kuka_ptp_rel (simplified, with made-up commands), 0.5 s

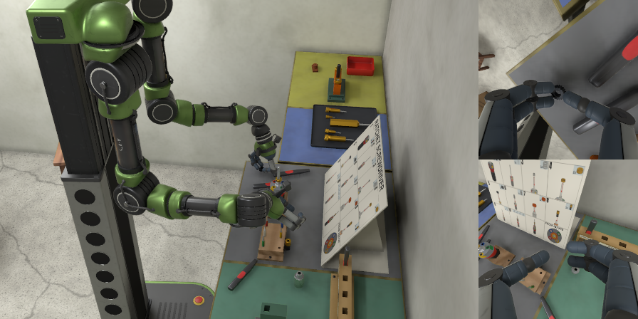R joints 20 -7 111 62 -99 40, 520 -200 1102, 70 32 -64, 42 -91 0, 23, tips 0 -21 130, 12 20 130, -12 20 130. L joints 16 -7 87 29 -66 111, 414 285 866, -11 12 -99, 70 -70 -16, 11, tips 0 15 128, 12 -14 131, -12 -12 131. Torso joints 832. Base. Camera 424 -1361 2223, -4 78 -62, 100 4 -2

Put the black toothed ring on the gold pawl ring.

R: PTP_REL {A1 0.08, A2 -0.09, A3 0.11, A4 0.03, A5 -0.06, A6 -0.04}
L: PTP_REL {A1 -3.00, A2 -6.98, A3 9.33, A4 1.26, A5 2.69, A6 -2.56}
L: GRIP(0.0)
